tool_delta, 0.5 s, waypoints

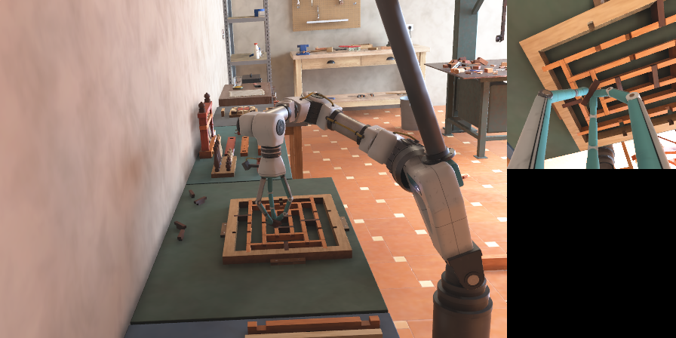R 26 630 1503, -1 100 -2, 77 2 64, 6, tips 0 -13 198, 4 7 196, -4 7 196. Base. Camera 710, -2 29 96, 100 6 0

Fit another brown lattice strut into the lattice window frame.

R447618499500499426512t500522491i480484489m520484489 B500500500
